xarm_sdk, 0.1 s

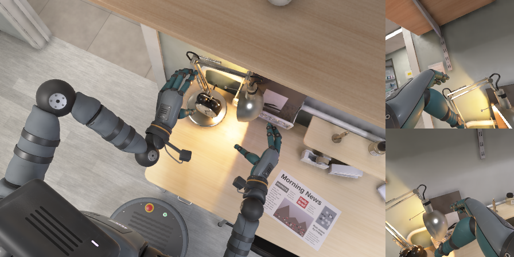R 494 -269 273, 66 57 -50, 75 -58 33, 96, tips 15 -12 123, 21 106 124, 4 106 126, -13 107 122, -28 104 102. L 517 -58 379, 75 -26 -60, -66 -26 -71, 96, tips 15 12 123, 21 -106 124, 4 -106 125, -13 -107 122, -27 -103 103. Camera 202 -190 1227, 25 11 -96, 38 -92 0
right.set_servo_cartesian([493.8, -268.8, 272.7, 146.6, -53.4, 80.1])
right.set_gripper_position(850)
right.move_thumb(15.1, -12.3, 123.0)
right.move_index(20.9, 105.5, 124.3)
right.move_middle(4.2, 106.0, 125.6)
right.move_ring(-12.5, 106.7, 121.6)
right.move_little(-28.1, 104.4, 102.2)
left.set_servo_cartesian([516.8, -57.8, 379.3, -130.4, -21.5, -91.8])
left.set_gripper_position(850)
left.move_thumb(15.0, 12.3, 123.0)
left.move_index(20.7, -106.0, 124.1)
left.move_middle(4.0, -106.2, 125.3)
left.move_ring(-13.1, -106.8, 122.0)
left.move_little(-27.3, -102.9, 103.0)

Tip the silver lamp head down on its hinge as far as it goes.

finish()
